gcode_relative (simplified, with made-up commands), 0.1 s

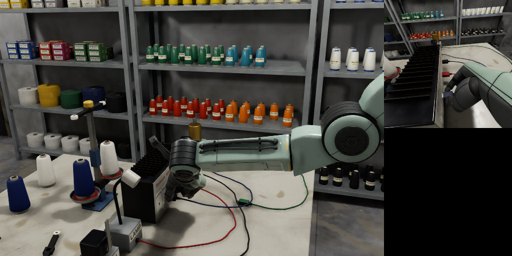R 785 -36 63, 59 -3 -80, -24 -96 -13, 0, tips 10 47 145, 21 74 152, 8 54 76, -14 51 67. Camera 316 767 599, 41 -84 -34, -90 -43 -3

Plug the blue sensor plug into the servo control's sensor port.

G4 P0
